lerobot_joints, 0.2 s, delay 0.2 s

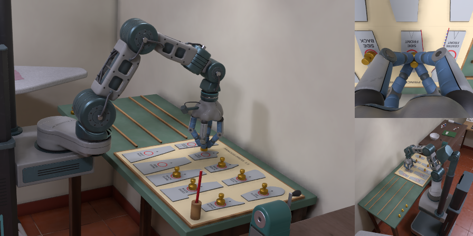R joints 68 -61 23 99 -1 58 -51, 515 -201 48, -1 1 -100, 71 70 0, 11, tips 0 -14 157, 15 0 157, 0 16 157, -15 0 157. Torso joints 501. Base. Camera -473 -1566 770, 50 79 -35, 86 -51 7
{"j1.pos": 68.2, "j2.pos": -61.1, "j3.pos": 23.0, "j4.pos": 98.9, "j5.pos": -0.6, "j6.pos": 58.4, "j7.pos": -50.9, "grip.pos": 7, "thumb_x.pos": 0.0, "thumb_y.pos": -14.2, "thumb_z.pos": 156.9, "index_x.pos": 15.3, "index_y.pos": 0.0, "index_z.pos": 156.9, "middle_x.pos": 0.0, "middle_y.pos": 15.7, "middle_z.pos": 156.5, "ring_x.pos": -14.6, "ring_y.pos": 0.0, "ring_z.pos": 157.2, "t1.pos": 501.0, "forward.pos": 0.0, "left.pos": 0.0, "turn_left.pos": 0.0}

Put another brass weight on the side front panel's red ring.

{"j1.pos": 68.1, "j2.pos": -60.6, "j3.pos": 25.1, "j4.pos": 99.1, "j5.pos": -0.1, "j6.pos": 55.8, "j7.pos": -51.7, "grip.pos": 0, "thumb_x.pos": 0.0, "thumb_y.pos": -6.6, "thumb_z.pos": 153.1, "index_x.pos": 3.3, "index_y.pos": 0.0, "index_z.pos": 150.8, "middle_x.pos": 0.0, "middle_y.pos": 3.8, "middle_z.pos": 149.9, "ring_x.pos": -1.6, "ring_y.pos": 0.0, "ring_z.pos": 150.2, "t1.pos": 501.1, "forward.pos": 0.0, "left.pos": 0.0, "turn_left.pos": 0.0}
